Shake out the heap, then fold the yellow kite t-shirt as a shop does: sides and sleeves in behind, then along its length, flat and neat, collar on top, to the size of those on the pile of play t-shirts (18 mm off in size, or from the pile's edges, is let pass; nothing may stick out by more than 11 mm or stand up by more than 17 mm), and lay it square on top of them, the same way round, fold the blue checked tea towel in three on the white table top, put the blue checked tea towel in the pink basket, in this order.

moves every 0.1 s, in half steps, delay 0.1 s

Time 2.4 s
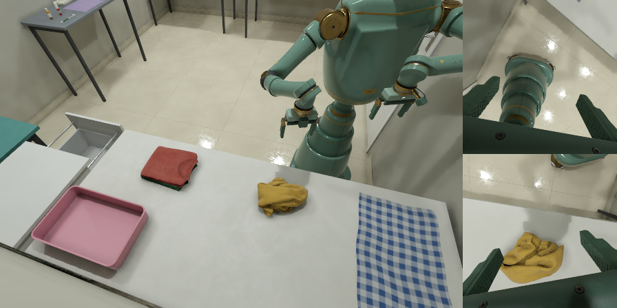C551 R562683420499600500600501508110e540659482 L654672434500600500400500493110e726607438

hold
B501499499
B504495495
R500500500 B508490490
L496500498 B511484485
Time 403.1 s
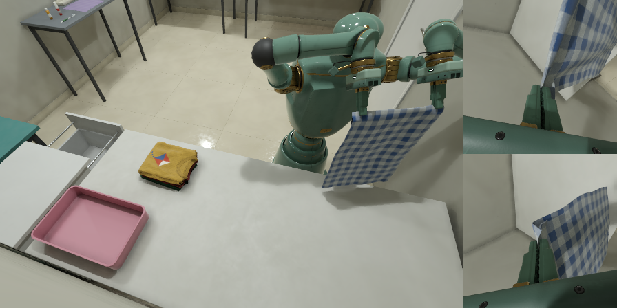C551 R598628391507572431493569572002e523601433 L658628398507572431494570571002e720616442

R484486512 L482484523e489458526
R495494506
hold
hold
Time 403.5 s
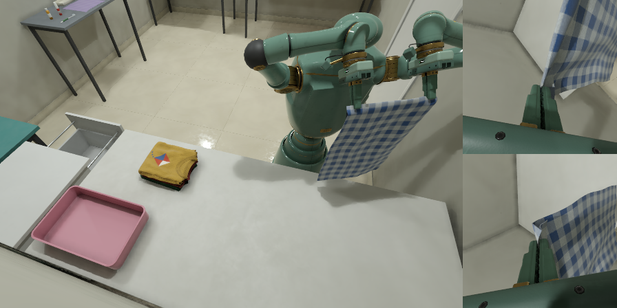C551 R595626394509571430492570570002e520601434 L655625402509571430492570570002e718610445

R500500500498500501500
hold
hold
hold
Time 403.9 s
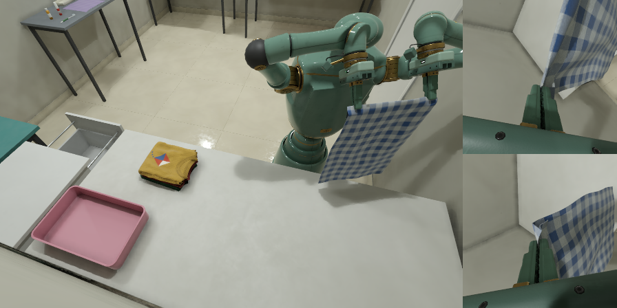C551 R596626394508571430491571570002e521601434 L655625402509571430492570571002e718611445

hold
R498498501
hold
L500500503498498501500
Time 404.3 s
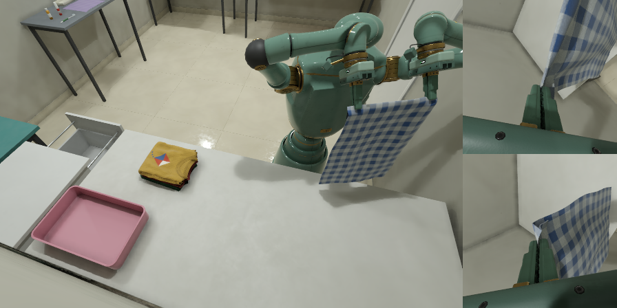C551 R596626393508571430491571570002e520601434 L655625402508571430492570571002e719611445

hold
hold
L500498500
hold
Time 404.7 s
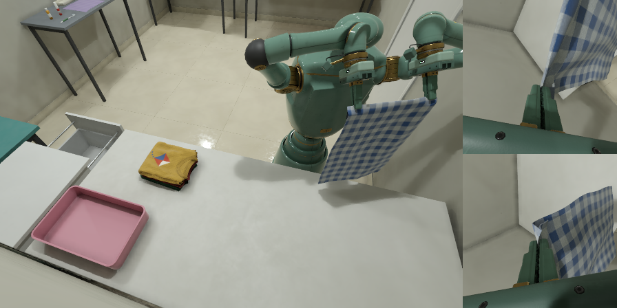C551 R596626393508571430491571570002e520601434 L655625402509571430491571570002e719610445

hold
hold
B499500498
B496497489
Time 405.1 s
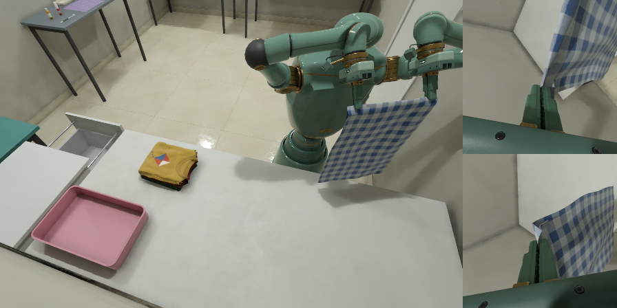C551 R596626393508571430491571570002e520601434 L655625402509571430491571570002e718610445

B491492475
B486487460
L494498505499500498500 B481483447
B476481438
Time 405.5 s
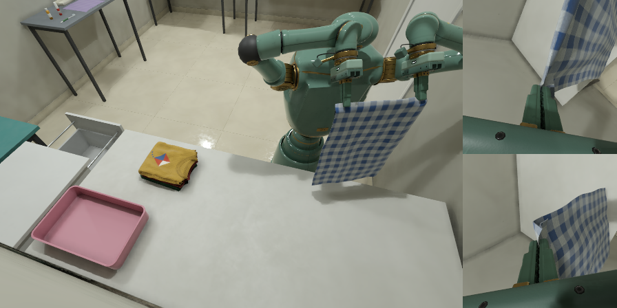C551 R581626399502571429498571571002e507601450 L641625402502571429497571571002e705610439

L500498503 B474479432
B474479431
B475479433
B477481439
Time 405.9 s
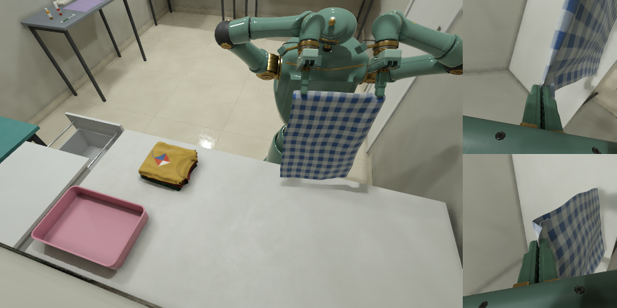C551 R550626419488571430512571570002e488601484 L609625409488571430512571570002e679610432

B481484449
B486488462
B491492477
hold
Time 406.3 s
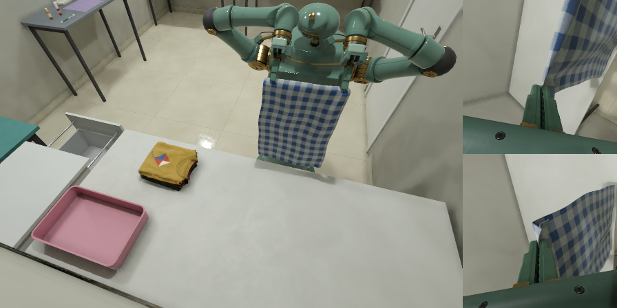C551 R531626436478570432522571567002e480601504 L588625418479570432521571567002e664610430

hold
hold
hold
hold
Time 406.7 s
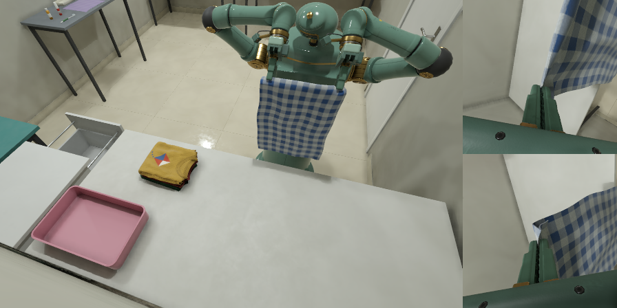C551 R531626436478571433522571567002e480601505 L588625418478571433522571567002e664611430

hold
hold
hold
hold
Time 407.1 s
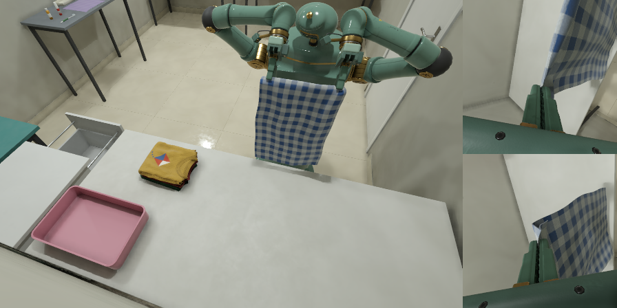C551 R531626436478571433522571567002e480601505 L588625418478571433522571567002e664610430

hold
hold
hold
hold
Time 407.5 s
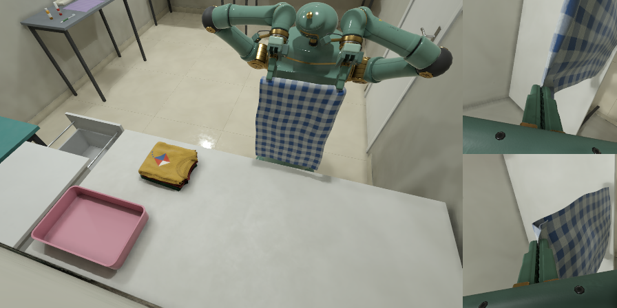C551 R531626436478571433522571567002e480601505 L588625418478571433522571567002e664610430

hold
hold
hold
hold
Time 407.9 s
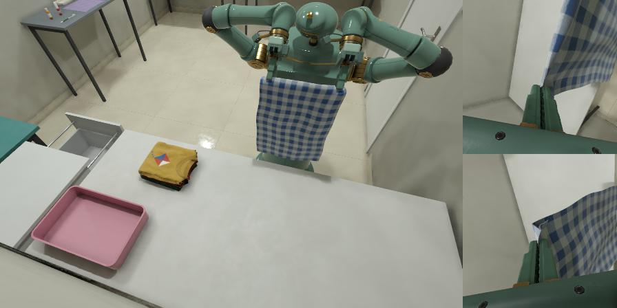C551 R531626436478571433522571567002e480601505 L588625418478571433522571567002e664610430

hold
hold
hold
hold
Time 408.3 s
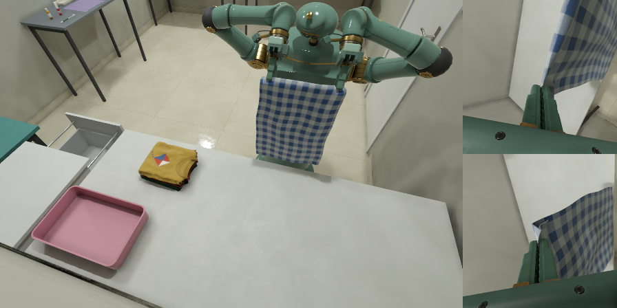C551 R531626436478571433522571567002e480601505 L588625418478570433522571567002e664610430

hold
hold
hold
hold
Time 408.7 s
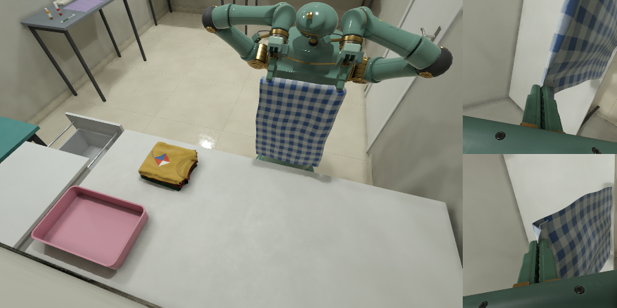C551 R531626436478571433522571567002e480601505 L588625418478570433522571567002e664610430

hold
hold
hold
hold
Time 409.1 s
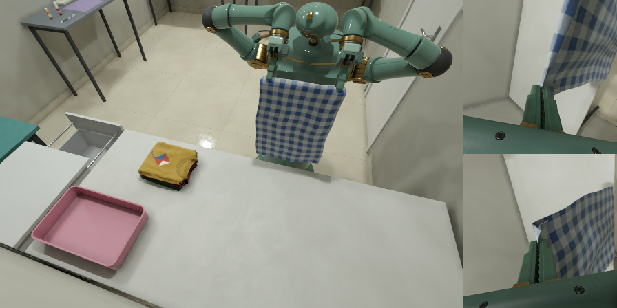C551 R531626436478571433522571567002e480601505 L588625418478570433522571567002e664610430

hold
hold
hold
hold
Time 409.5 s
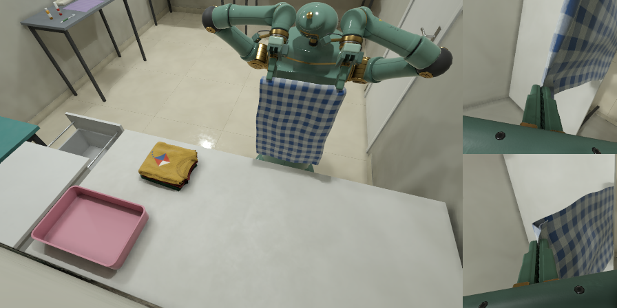C551 R531626436478571433522571567002e480601505 L588625418478571433522571567002e664610430

hold
hold
hold
hold
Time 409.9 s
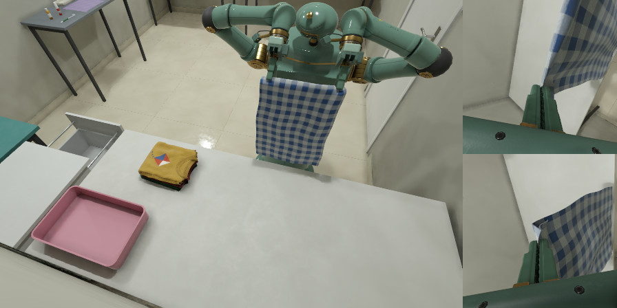C551 R531626436478571433522571567002e480601505 L588625418478571433522571567002e664610430

hold
hold
hold
hold
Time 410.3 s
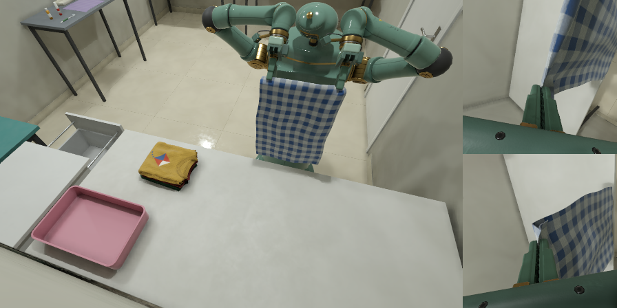C551 R531626436478571433522571567002e480601505 L588625418478571433522571567002e664610430

hold
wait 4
R505500514508500497500 L505500514508500497500
R509502526516500495500 L507500527516500495500
R510502530518500494500e506494501 L509502533518500494500
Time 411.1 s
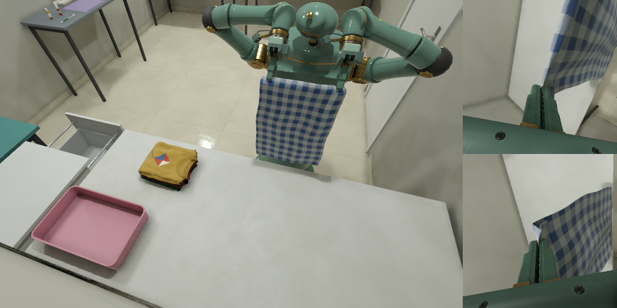C551 R531626438479574436523568570002e480600505 L588626420479573435522568570002e664609432

R509502528518502494500e502502493 L509504528518500494500
R508506524518502494500e502502493 L508506524518500494500
R507508520516500495500 L507506520516502495500
R504508515515500496500 L505508516515502496500
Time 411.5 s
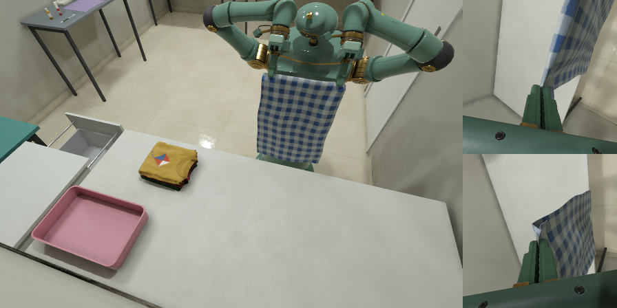C551 R533627443482582446526557578002e481600505 L590627425482582446525557578002e665606434

R503508510514500495500 L503510510514500495500
R501514504514500495500 L501516504514500495500
R501522502512500496500 L500522500514500495500
R500532500512500496500 L500530500512500496500
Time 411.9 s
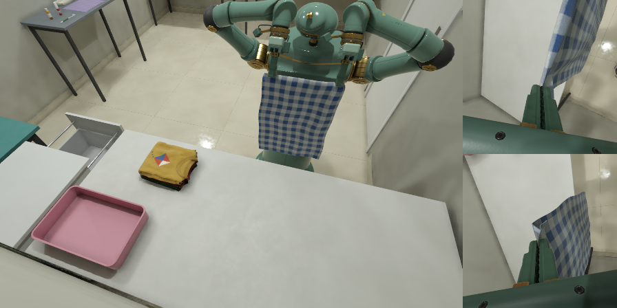C551 R533630445485588455527548584002e481601503 L591630427485588454527548583002e664607433

R500540500512500496500 L501538502512500496500
R500544500512500496500 L500544500512500496500
R500548500510500497500 L499548498510500497500
R500546500509500496500 L499548498509500498500
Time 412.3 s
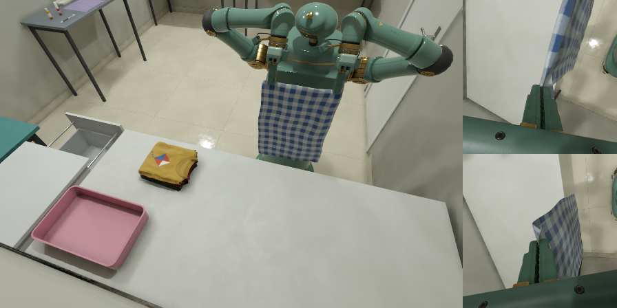C551 R534639444487592462528540587002e479604500 L590638427488592462528540587002e664612430

R500544500508500497500 L500546500508500497500e496530478
R500540500506500498500 L500538500506500498500
R499532498 L500532497504500499500
R497524490 L497526490
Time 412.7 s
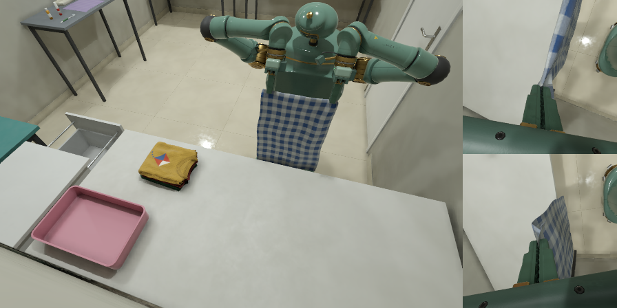C551 R533648444489594467529535589002e477608497 L590648426489594467529535589002e664617426

R494520482 L494520482
R490516470 L490514470
R486514458 L487514460
R485512449500500500500 L483514450
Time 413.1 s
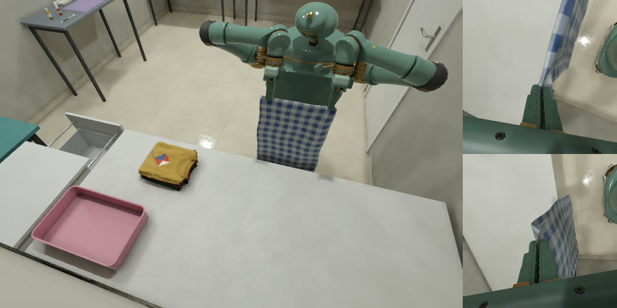C551 R531653437489594468529534589002e477612493 L588653420489594468529534589002e662622423

R485512446 L482512446
R484510448 L484510448
R484510452 L484512452e481530484
R487512455 L485512456e482528486
